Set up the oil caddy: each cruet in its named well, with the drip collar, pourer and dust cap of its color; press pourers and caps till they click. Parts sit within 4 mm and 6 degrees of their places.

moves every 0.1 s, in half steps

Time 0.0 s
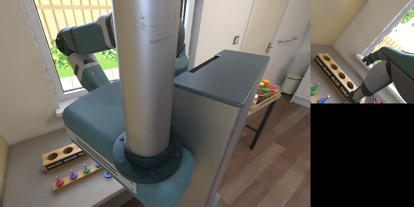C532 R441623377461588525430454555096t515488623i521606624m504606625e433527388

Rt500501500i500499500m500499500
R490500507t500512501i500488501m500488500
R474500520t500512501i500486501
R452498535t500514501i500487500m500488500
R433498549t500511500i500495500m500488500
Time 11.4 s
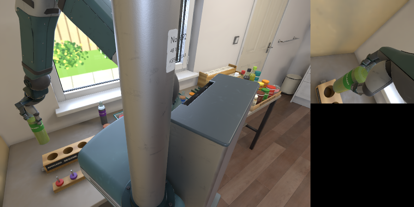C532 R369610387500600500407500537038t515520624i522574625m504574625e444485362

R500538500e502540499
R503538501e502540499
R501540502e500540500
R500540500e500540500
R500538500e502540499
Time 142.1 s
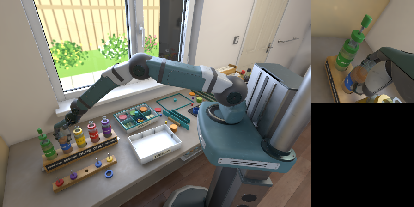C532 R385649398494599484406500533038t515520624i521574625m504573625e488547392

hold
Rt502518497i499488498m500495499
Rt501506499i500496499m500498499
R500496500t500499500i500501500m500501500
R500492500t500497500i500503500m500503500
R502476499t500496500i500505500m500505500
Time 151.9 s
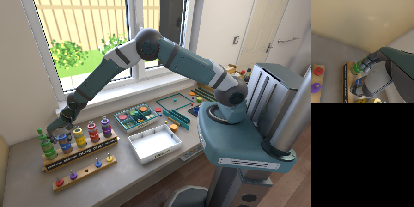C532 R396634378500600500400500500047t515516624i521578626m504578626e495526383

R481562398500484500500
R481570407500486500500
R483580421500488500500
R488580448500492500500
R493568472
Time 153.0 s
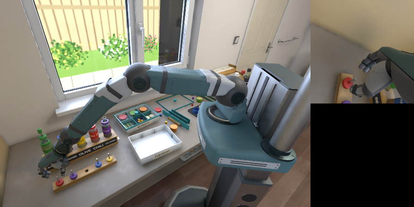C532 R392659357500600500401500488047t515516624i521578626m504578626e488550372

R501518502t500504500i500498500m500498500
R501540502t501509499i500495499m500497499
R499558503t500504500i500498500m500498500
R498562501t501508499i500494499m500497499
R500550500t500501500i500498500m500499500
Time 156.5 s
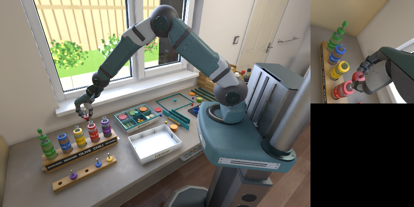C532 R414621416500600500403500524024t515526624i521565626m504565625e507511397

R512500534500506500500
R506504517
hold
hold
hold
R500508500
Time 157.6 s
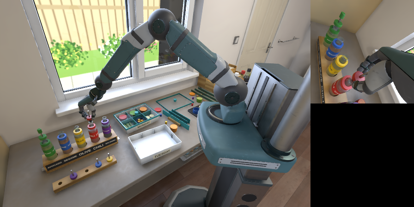C532 R414626419500600500403500525024t515526624i521565626m504565625e506514399

R500518500
R500522500
R500518500
R500512500
R500506500
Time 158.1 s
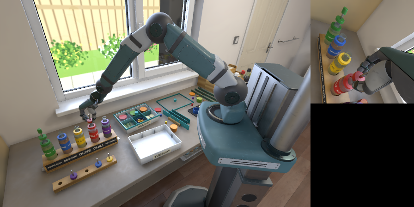C532 R414631419500600500403500525024t515526624i521565626m504565625e504516399

hold
hold
R501506502t504530489i499480493m500491497
R501510502t505537484i499475490m500488495
R500518500500500500500t505538484
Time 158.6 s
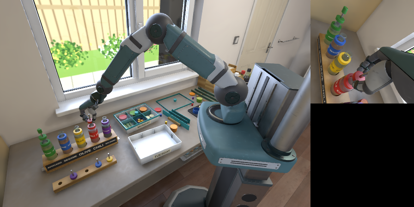C532 R414632419500600500403500525022t515527624i521565626m503565625e503517400

R500526500i499474489m501488495
R502530499
R502532499
R500532500t505535485i491481492
hold
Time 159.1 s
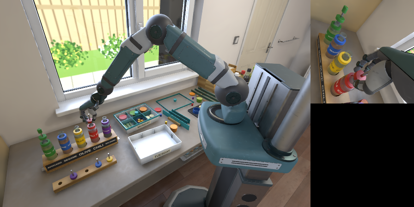C532 R414632419499600500403499525018t514529623i529559624m503567625e503518400

hold
hold
R502524499t504526490i493484493m502488496
R502516499t501509498i497495498m501496499
R500508500t500499500i501501500m500501500
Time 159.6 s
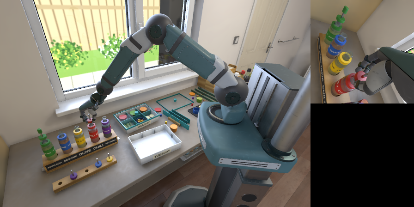C532 R414632418499600500403499525021t512528623i526560625m502568625e503517400

R501498502t501497500i503503500m500502500
R501482502t502496500i503505500m500504500
R500462500t502489500i500516500m501511500
R500438496t502490501i496514501m501508500
R499432485500498500500t501494501i496509501m501503500
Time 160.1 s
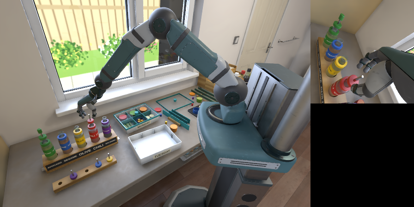C532 R414622418500600500403500525044t514518624i526576625m503578625e506513399

R497476453500492500500i495502500
R499532422500486500500i496500500m501498500
R517568418500486500500
R541580430500490500500t501500500
R562584445500492500500
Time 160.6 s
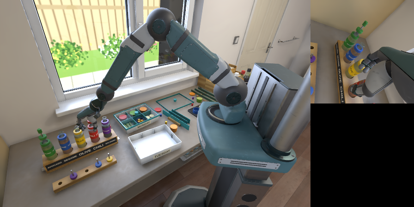C532 R421634401500600500401500515044t515517624i521576626m504576625e505513392

R572580456500494500500
R574580461499496498500
R570578465499496498500
R558568473500496500500
R545556478
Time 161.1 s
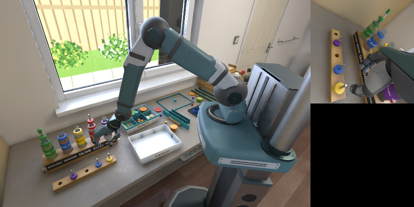C532 R439654392500600500401500511044t515517624i521576626m504576625e500519390

R529542486500498500500
R514526493
R505512497
hold
hold
hold
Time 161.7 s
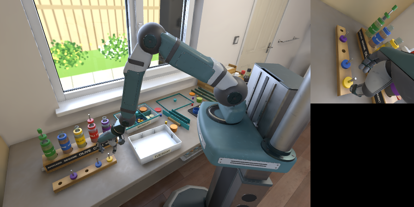C532 R442659391500600500401500510044t515517624i521576626m504576625e498523389

R498518501t500503500i500497500m500499500
R498540501t501513498i500491498m500496499
R498558501t500505500i500496500m500498500
R500562500t501514497i500491498m500494499
R500548500t499495501i500504501m500500501
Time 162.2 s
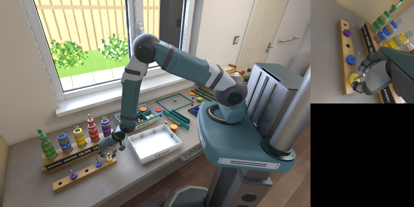C532 R441670391500600500401500510030t516526623i521569625m504573625e493532390

R500530500
R501514502t499491502
hold
R500502500
Rt500498500
Rt500506500i500494500m500494500
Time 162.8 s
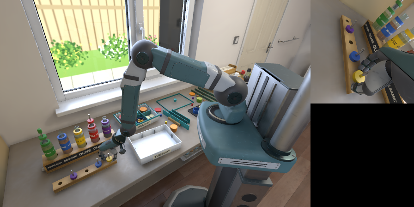C532 R441674391500600500401500510037t515521624i521573625m504573625e491536390

Rt500512500i500488500m500488500
Ri500488500m500488500
Rt501509498i500495499m500498499
Rt501516495i499493497m500498497
Rt502522493i499489496m500496497
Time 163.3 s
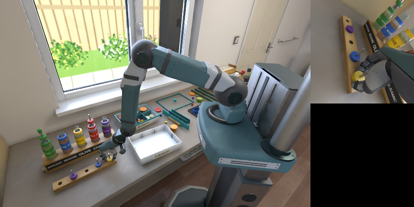C532 R442674391500600500401500510025t515527624i521566625m504566625e491536390

R500500500t502520494i499489496
R498488501t502520494i499487496m500493498
R498472501t502516496i499489497
R501448502t501513497i500491498m500495499
R499426503
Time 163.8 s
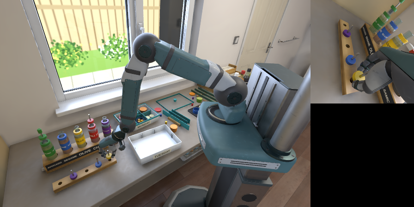C532 R441666391500600500401500510024t515527624i521566625m504566625e494531390

R487400506
R476384510m501495498
R460382518499502498500t501515496i499490497
R442392527499504498500t501514496i499491497
R421406535500504500500
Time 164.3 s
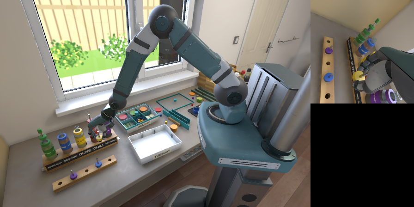C532 R430637396500600500401500512024t515527624i521566625m504566625e506511390

R408422539500506500500
R400436545500506500500
R400448545500504500500
R412460539501504502500
R431472532t501515496
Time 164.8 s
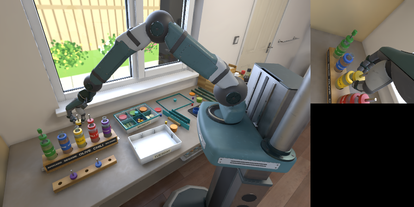C532 R405622406500600500401500516024t515527624i521566625m504566625e504515393

R453486523501502502500t501517495i499489497m500494498
R471498514t501515496i499490497m500495498
R486502507i499491498
Rt501514497
hold
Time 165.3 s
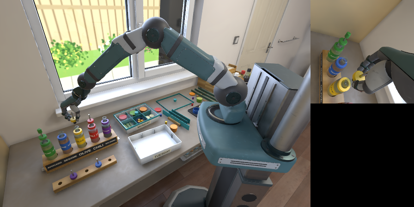C532 R399621408500600500401500517024t515527624i521566625m504566625e501519394

R502500499
R500502500
R499510498
R501518497
R501522497
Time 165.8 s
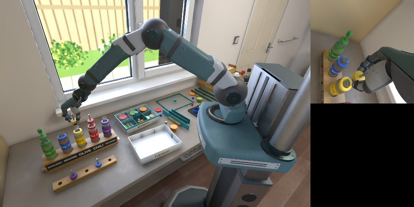C532 R400624408500600500401500517024t515527625i521566625m504566625e500520394

R500522500
R500518500
R500516500
R500520500
R500522500
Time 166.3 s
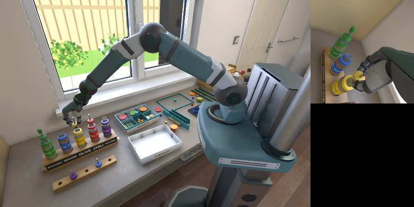C532 R399629408500600500401500517024t515527625i521566625m504566625e498523395

R500520500
R500512500t500514496
hold
R502502499
hold
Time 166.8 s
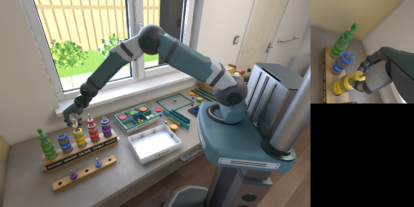C532 R399631408500600500401500517024t514527624i521566625m504566625e497525395

hold
R500506500t501517495i500489496
R500512500t502526491i500483494m501491497
R500518500t503529490i499482494m501490497
R500526500t503533487i499480493m501489496
R500532500t504536485i498478492m500488496
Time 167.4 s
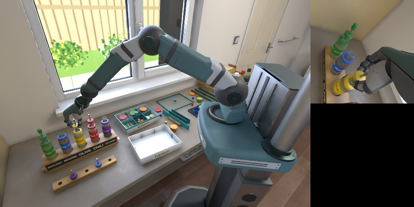C532 R399632408499600500401499517023t514528624i522565625m504566625e497526395

R502536499t505538483i498477491m500488495
R502536499
hold
hold
R501526502t505529489i501482494m501491497
R501518502t501510497i500494498m500497499
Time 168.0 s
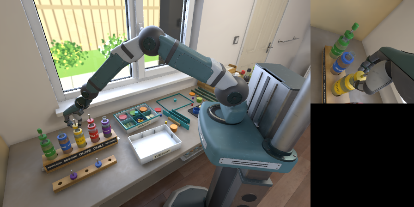C532 R399632407499600500401499517023t513528624i520565625m503566624e497526395

R501510502t500499500i499501500m500501500
R500500500t500497500i499503500m500503500
R500482500t500496500i499505500m500505500
R500460500t501490500i500511500m501511500
R503436496i501509501m501508501
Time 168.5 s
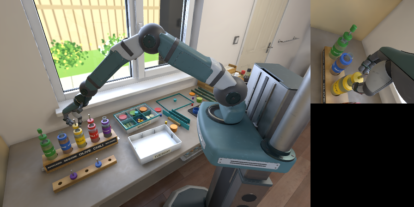C532 R399628408500600500401500517035t513522624i519572625m503572624e498523395

R502432486500498500500t501495501i502504501m501504501
R500474451500492500500
R507528419500486500500t501501500
R530562416499488498500
R557572434499490498500
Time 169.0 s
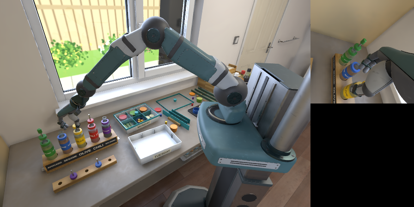C532 R403627394500600500400500509044t515517624i521576626m504576625e500519389

R576576451500492500500
R583576461
R580580467500496500500
R573582473500496500500
R555574480
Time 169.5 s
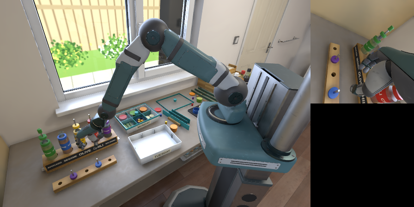C532 R424648384500600500400500504044t515517624i521576626m504576625e499520385

R534564488
R517548494
R507532496
R502514499
hold
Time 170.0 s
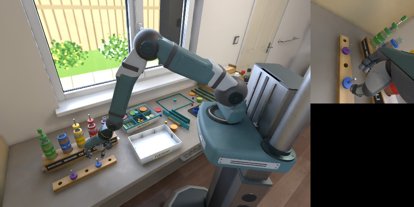C532 R429659383500600500400500504044t515517624i521576626m504576625e495527384

hold
R502518499i500499500
R502540499t501507499i500494499m500498499
R500558500502498499500t500502500i500498500m500498500
R498562501t501509499i500494499m500497500
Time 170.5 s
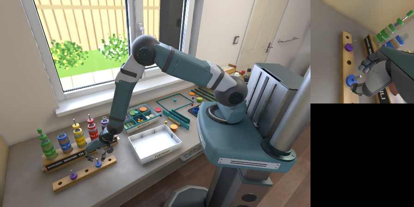C532 R429667383500600500400500503038t515521624i521572625m504575625e492533384

R500550500500500500500t500499500i500501500m500501500
R500530500t500498501m500499500
R500512500
Rm500499500
Ri500501500
hold
Rt500506500i500495500m500495500
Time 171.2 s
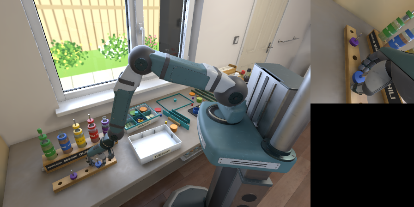C532 R429674383500600500400500503038t515521625i521574625m504574625e490539385

Rt500512500i500489500m500489500
Rt500512500i500489500m500489500
Rt500503499i500499500m500500499
Rt501510497i500497499m500500499
Rt501518494i499492497m500498498
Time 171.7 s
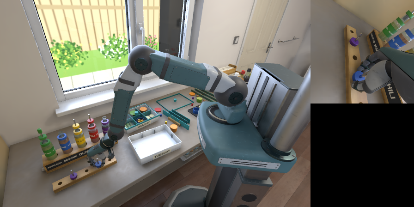C532 R429674383500600500400500503026t515526625i521567626m504568625e490539384

R500500500t502519494i499489496m500495498
R500488500t501511497i499493498m500496499
R500472500i500492498
R498446501
R496424502
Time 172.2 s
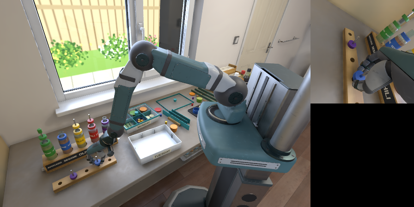C532 R429668382500600500400500503024t515528624i521567625m504568625e492534384

R487398506
R474382511500502500500
R453382517t501512496i499491497
R436392523499504498500t501510498i499492498
R416408533499506498500t501511497
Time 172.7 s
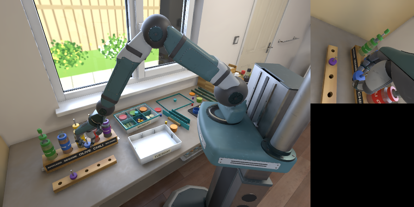C532 R419639386500600500400500505024t515528624i521567625m504568625e502516385

R402422537
R394438539500504500500
R395450541501504502500
R407462537501504502500t501512497
R426472530t501514496i500491497m501496498
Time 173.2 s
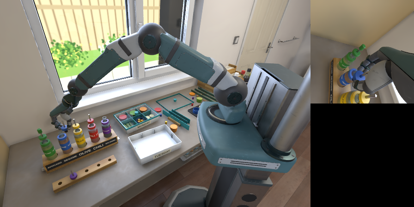C532 R392623395501600500400501509024t515528624i521567625m504567625e497525389

R450486520501502502500t501516496i499489497m501495498
R470498512t501511497i499493498m500497499
R487502504m500497499
hold
R500500500
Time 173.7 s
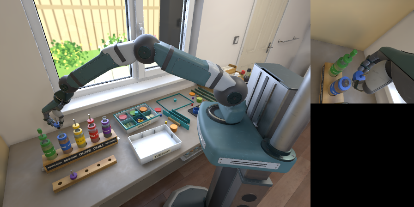C532 R385621398500600500400500510024t515528624i521567625m504568625e493531390

hold
hold
R500510500
R499518498
R499522498
R502522499
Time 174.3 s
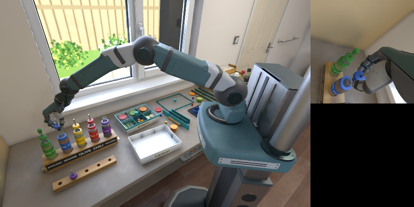C532 R384624397500600500400500510024t515528624i521567625m504568625e492533390

R502518499
R500516500
R500520500
R500522500500502500500
R500518500
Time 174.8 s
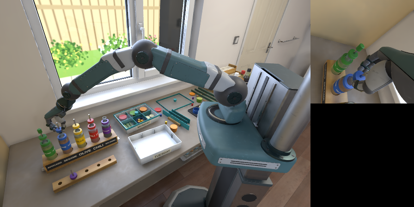C532 R385630397500600500401500510024t515528624i521567625m504568625e491536390

R500512500
R500506500500500500500
hold
hold
R500506500t501518495i500488497m500494498
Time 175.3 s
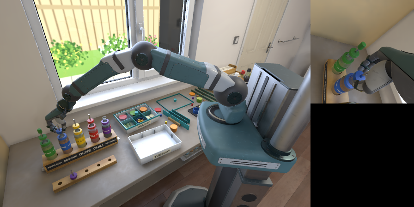C532 R385631397500600500401500510024t515528624i521567625m504568625e491537390

R500512500t502523492i500484495m501492497
R500520500t502526491i499483495m501492497
R500528500t502529489i499482494m501491497
R502534499t503532486i499479492m500490496
R503538501t504535485m500490497
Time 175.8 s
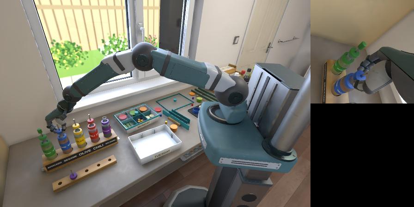C532 R384632397499600500401499510023t515529624i522566624m504567624e490538390

R503538501
hold
R502536499
hold
R502534499t503527490i498484495m501492498
R502528499t501509498i499495499m500497500
R502518499t500499500i500501500m500501500
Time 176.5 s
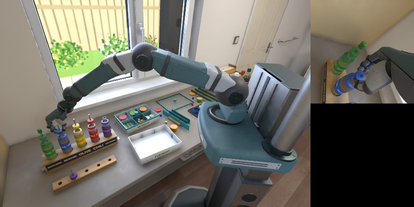C532 R384632397499600500401499511023t515528624i521566624m504567624e490539390

R502510499t500497500i501503500m500503500
R500496500t500496500i501505500m500505500
R500470500t500490500i500510500m500510500
R502450499i499508501m500508501
R504430498t500495501i499504501m500503501
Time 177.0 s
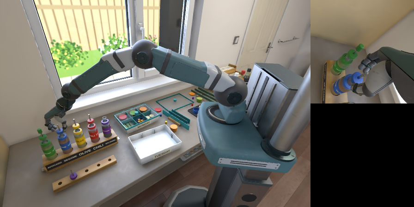C532 R384628397500600500401500510042t515518624i522576625m504576624e492535390

R507418488500498500500
R528444453500492500500
R549482415500488500500
R558522397500484500500
R558552400500484500500
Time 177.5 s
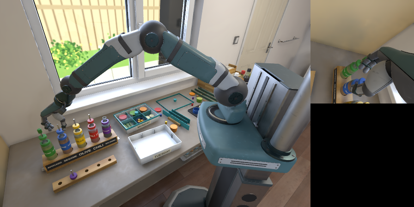C532 R394618382499600500400499502044t515517625i521576626m504576625e499520384

R546582417499488498500m500501500
R536602433499490498500
R525616452499492498500
R518618469500494500500
R510604484
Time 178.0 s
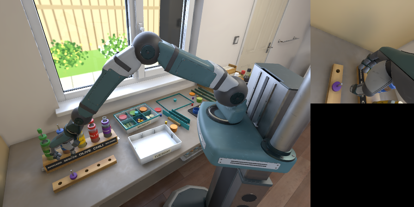C532 R404645367500600500400500493044t515517625i521576626m504577625e494530377

R505582491
R502556495
R501534497
R502516499
hold
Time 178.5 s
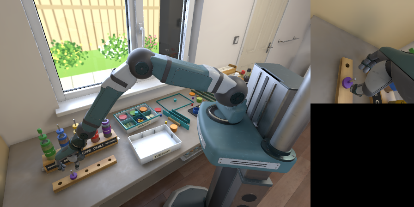C532 R404659366500600500400500493044t515517625i521576626m504577625e490540376

hold
hold
R498518501t501504499i500498499m500499500
R498538501t501511498i500493499m500497500
R500556500t500505499i500497500m500499500
